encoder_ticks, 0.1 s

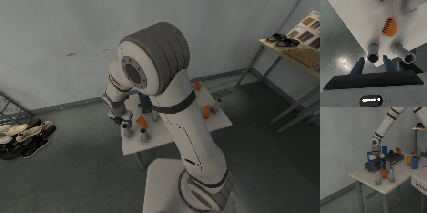R joints -53 28 116 1 36 60, 338 378 136, -1 0 -100, -12 -99 0, 55. Torso joints 448. Base. Camera -2 154 753, 62 4 -79, 6 -100 0
1441,2366,3365,2058,2463,2726,55,448,0,0,2048

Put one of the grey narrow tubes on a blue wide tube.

1441,2411,3373,2060,2409,2725,55,448,0,0,2048
